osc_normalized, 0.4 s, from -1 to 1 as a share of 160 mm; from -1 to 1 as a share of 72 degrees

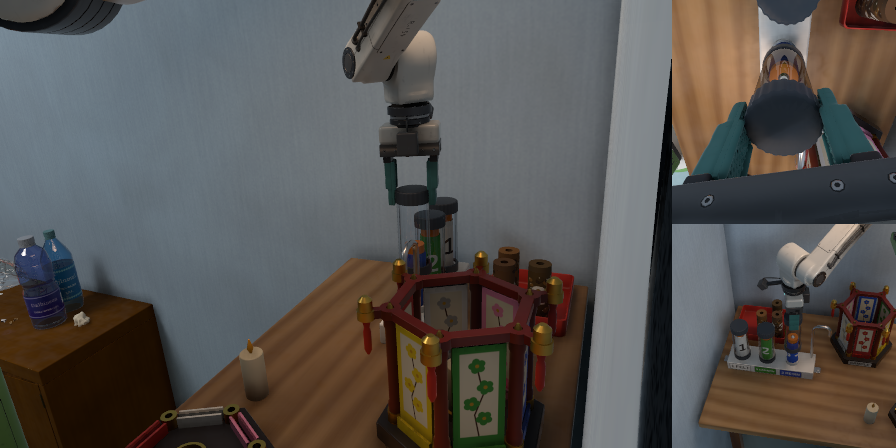R 576 424 249, 0 0 -100, 100 3 0, 56. Base. Camera 701 -395 490, -29 90 -32, 96 28 -9

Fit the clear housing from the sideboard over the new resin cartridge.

[0.000, 0.000, -0.307, 0.000, 0.000, 0.000, 0.03, 0.000, 0.000, 0.000]
